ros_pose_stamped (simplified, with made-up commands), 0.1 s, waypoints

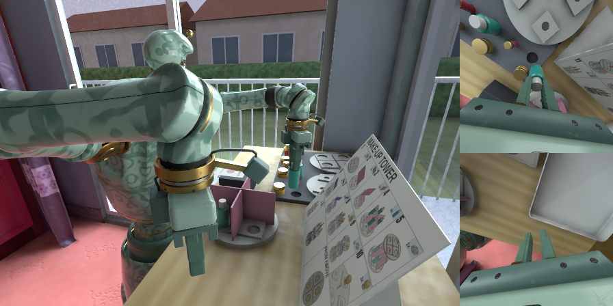R 532 -399 212, 0 0 -100, 68 -73 0, 17. L 543 123 139, 0 0 -100, 60 -80 0, 20. Base. Camera 702 -601 469, -44 82 -37, 88 47 -4
right_pose: {position: {x: 0.5319, y: -0.3987, z: 0.2120}, orientation: {x: 0.931, y: 0.365, z: -0.002, w: 0.000}}
right_gripper: {position: 0.0170}
left_pose: {position: {x: 0.5433, y: 0.1232, z: 0.1386}, orientation: {x: 0.949, y: 0.314, z: -0.001, w: 0.001}}
left_gripper: {position: 0.0201}
base: {forward: 0.0000, left: 0.0000, turn_left: 0.000}

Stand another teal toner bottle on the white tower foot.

right_pose: {position: {x: 0.5319, y: -0.3986, z: 0.2116}, orientation: {x: 0.931, y: 0.365, z: 0.002, w: 0.001}}
left_pose: {position: {x: 0.5280, y: 0.0584, z: 0.1798}, orientation: {x: 0.948, y: 0.318, z: -0.001, w: 0.001}}
left_gripper: {position: 0.0181}
base: {forward: 0.0000, left: -0.0001, turn_left: 0.000}
